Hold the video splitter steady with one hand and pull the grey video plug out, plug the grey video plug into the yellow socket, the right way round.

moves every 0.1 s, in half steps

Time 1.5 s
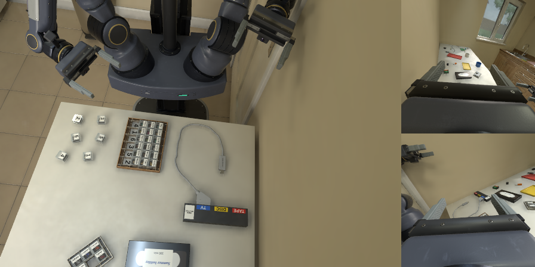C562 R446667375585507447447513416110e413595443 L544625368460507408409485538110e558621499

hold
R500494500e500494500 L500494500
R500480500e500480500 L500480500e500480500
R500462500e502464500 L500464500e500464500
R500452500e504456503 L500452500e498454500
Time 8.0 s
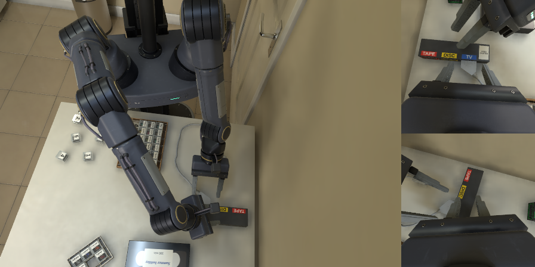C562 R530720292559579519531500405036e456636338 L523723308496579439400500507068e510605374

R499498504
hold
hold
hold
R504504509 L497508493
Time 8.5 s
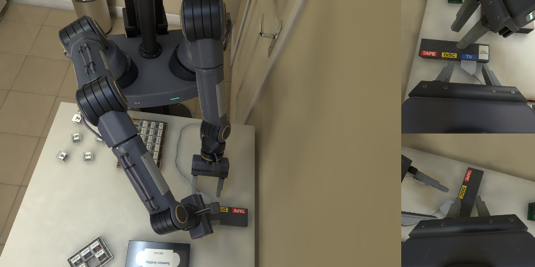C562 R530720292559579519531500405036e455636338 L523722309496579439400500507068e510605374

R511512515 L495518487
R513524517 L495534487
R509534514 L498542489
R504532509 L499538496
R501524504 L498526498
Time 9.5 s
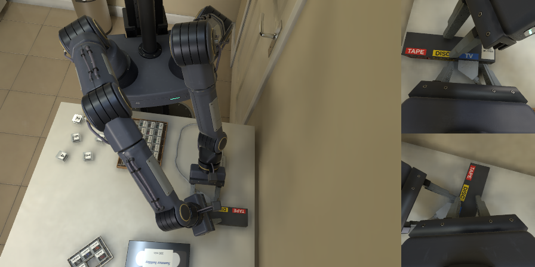C562 R532729295559578519531500405036e457641337 L522734305496579438400500507068e505616366

R497510504500500502500
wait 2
R496524507 L500500500500500500487
R496538511 L500498500500500500462
R496540511
hold
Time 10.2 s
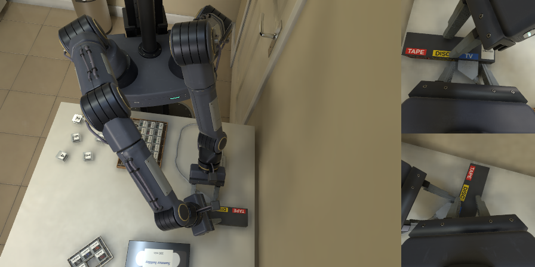C562 R532729295560577519530499405036e457641337 L522734305496579439400500507054e505616365

hold
hold
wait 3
R496540509 L501500504
R495540507 L501502506
R495540505 L502502509
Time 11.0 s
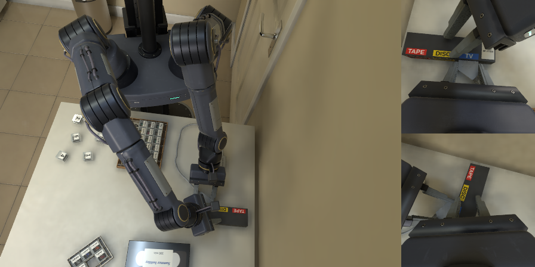C562 R532729295561577519530500405036e457642336 L522734305496578438400500507046e505616365

R493538503 L502502513
L503502517
R494538501 L504502523
R493538503 L502502529
R495540507 L504500533
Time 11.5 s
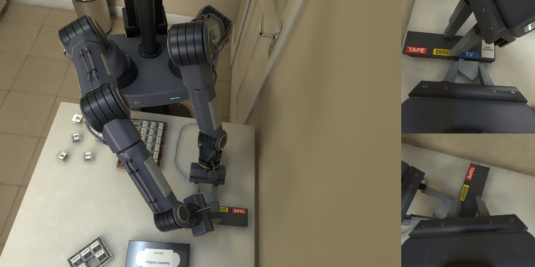C562 R532729295561577519530500405036e457642336 L522734307495578437400500507046e504616366

R494540509 L502500529
R496540511 L501498515
hold
hold
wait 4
L502500500
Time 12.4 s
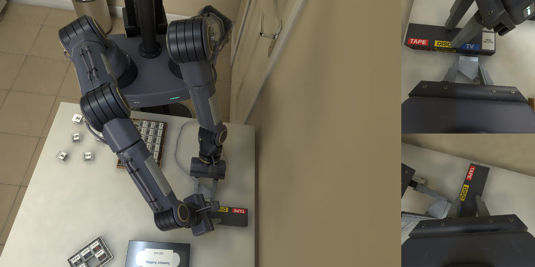C562 R532729295561577519530499405036e457641337 L523734311496579439400500507046e503615366

hold
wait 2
L516498499
L535498499
L556498497
L564498494
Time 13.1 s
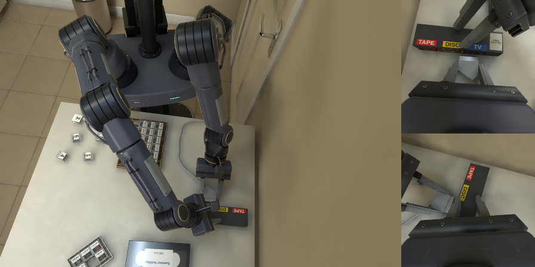C562 R532729295561577519530499405036e457641337 L529734311496579439400500507046e509615365

L555498493
L536498491
L516498491
L504500491
L498500491
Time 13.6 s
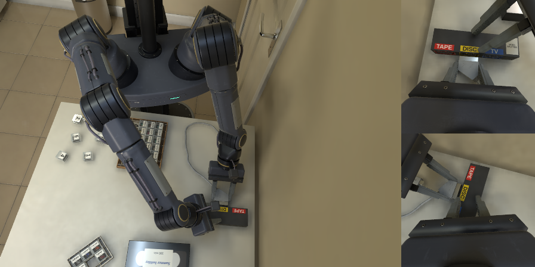C562 R532729295561577519530499405036e457641337 L537734308496579439400500507046e518615364

L500500492
L500498492
L500498492
hold
hold
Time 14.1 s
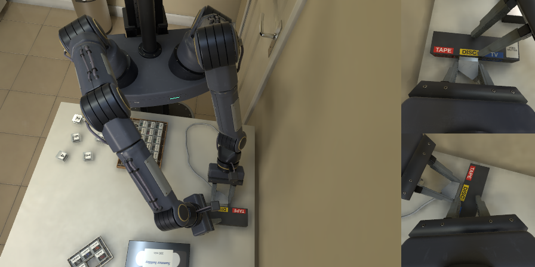C562 R532729295561577519530499405036e457641337 L537734307496579439400500507046e518615364

L500500498
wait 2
R497542514 L499498494
R497542516 L498498489
R498542520 L497498485
R498544522 L497498483
R499544524 L496496481
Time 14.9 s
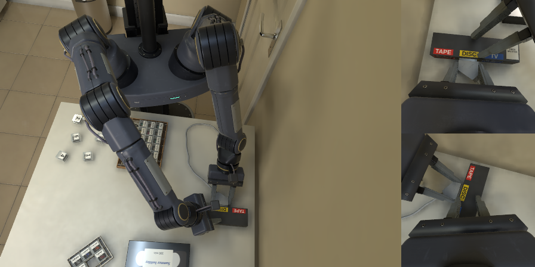C562 R532729295561577518530499405035e457641337 L537734306496580440400500507046e519615364

L494496476
R501544527 L495496475
R501546527 L495496475
hold
hold
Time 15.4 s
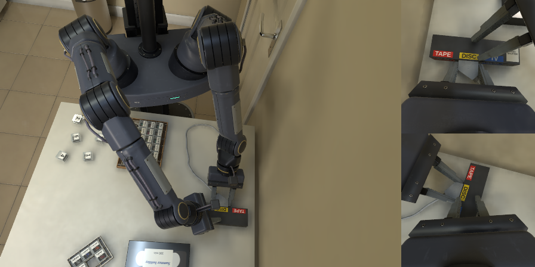C562 R532729296561578517529498404033e457640337 L537734304496580440400501507046e520615364

R500544520 L496498489
R499542516 L499500496
R498542512 L500500502
R496540507 L501500504
L501500506
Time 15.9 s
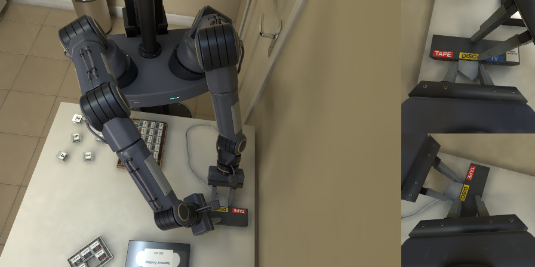C562 R532729296561577519530499405034e457641337 L537734304496579439400500507046e519616363

hold
hold
L500500500500500500500
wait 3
L502500502500500500512
hold
hold
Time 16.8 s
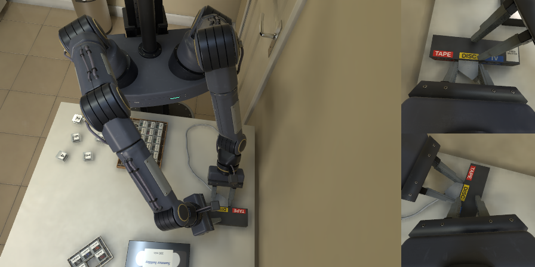C562 R532729296561577519530500405034e457641337 L537734304496578438400500507046e518616363

hold
hold
hold
R496532507 L500494500500500500510
R497514505 L501482506
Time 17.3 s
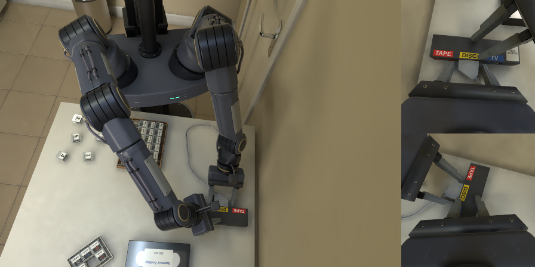C562 R532729296561577519530500405034e457641337 L537734305496579438400500507068e518616363

R499494504 L500462512
R497474504 L500440520
R495446505 L499424524
R485418511 L498420532
R475404513 L497428536
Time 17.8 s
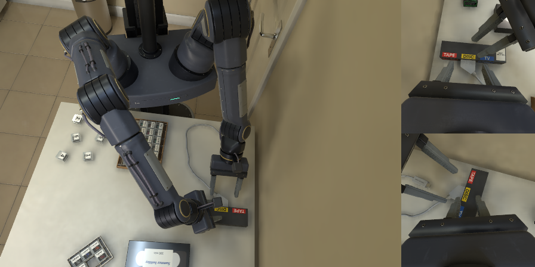C562 R531720296559579519531500405036e456633339 L537719309496579438400500507068e523602376

R464408515 L495436538
R462430519 L495450534
R466454516 L496468528
R477474512 L498482518
hold
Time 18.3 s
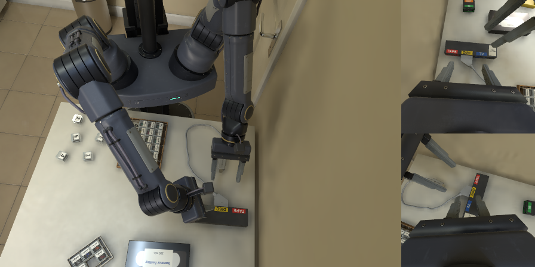C562 R523703300559579519531500405036e448618344 L537707317496579438400500507068e527592389

hold
hold
L499500504
hold
hold
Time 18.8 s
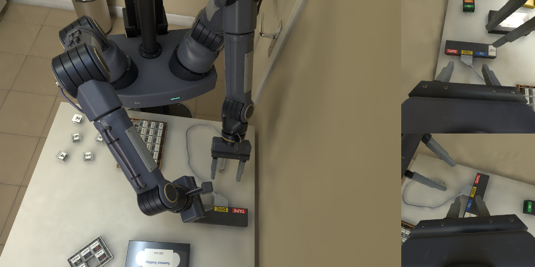C562 R523703300558579519531500405036e448618344 L537707317496579438400500507068e527592389

R498500502
hold
hold
hold
hold
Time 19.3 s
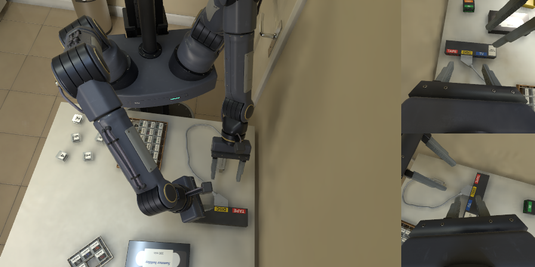C562 R523703300558579519531500405036e448618344 L537707317496579438400500507068e527592389

hold
hold
hold
hold
hold
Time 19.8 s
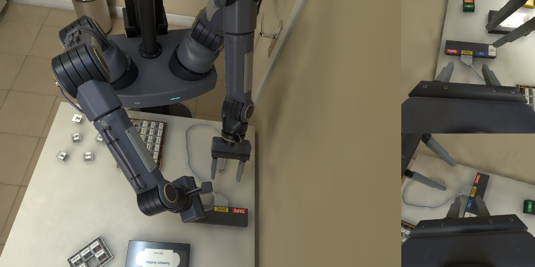C562 R523703300558579519531500405036e448618344 L537707317496579438400500507068e527592389

done
